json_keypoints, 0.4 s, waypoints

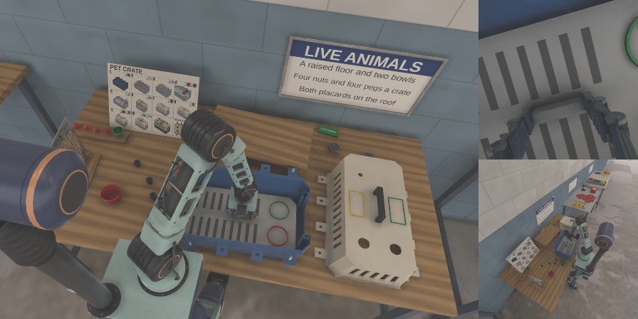R 332 -194 59, 9 0 -100, 4 -100 0, 69. Base. Camera -221 -220 1192, 58 6 -81, 17 -98 5
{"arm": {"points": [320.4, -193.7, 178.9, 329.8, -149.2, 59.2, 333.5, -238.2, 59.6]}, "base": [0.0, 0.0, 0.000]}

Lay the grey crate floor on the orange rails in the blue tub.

{"arm": {"points": [320.3, -194.7, 178.9, 329.4, -139.6, 59.7, 334.0, -247.8, 59.2]}}
